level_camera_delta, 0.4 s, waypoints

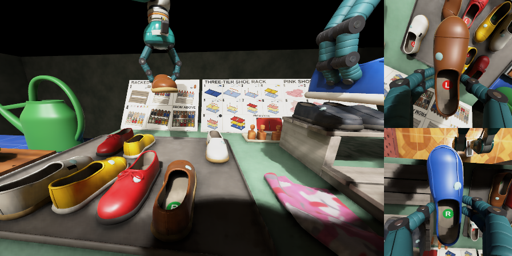R 228 -25 190, -1 100 -1, -100 -1 -1, 48, tips 0 -33 145, 12 33 147, -12 32 147. L -96 -40 465, 0 100 0, -94 0 -35, 46, tips 0 32 145, 12 -32 147, -12 -32 147. Base. Head 0 15. Camera 203, 0 26 97, 100 0 0

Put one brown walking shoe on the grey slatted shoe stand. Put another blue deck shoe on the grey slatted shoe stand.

R501500500500500500485t500526491i500480495m500479494 L501499499500500500485t500475492i500521494m500521494 B494437462
